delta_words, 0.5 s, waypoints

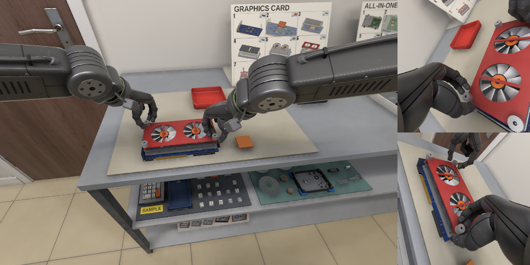R 43 321 311, 1 100 -3, -67 3 74, 22, tips 13 22 104, 19 57 105, 5 57 105, -8 33 54, -18 33 49. L -145 320 363, -2 100 -3, -43 -3 -90, 22, tips 13 -23 104, 20 -57 105, 5 -57 105, -8 -34 54, -18 -33 48. Base. Camera 386, 0 71 71, 100 0 0

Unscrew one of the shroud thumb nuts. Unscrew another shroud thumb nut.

R left 2 away 1 tipaway 1 cw 71 close 8t500504500i500495500m500495500r500500500l500500501 L left 1 away 2 tipaway 1 cw 70 tipright 2 close 8t500496500i500505500m500505500r500500502l500500502 B500500500
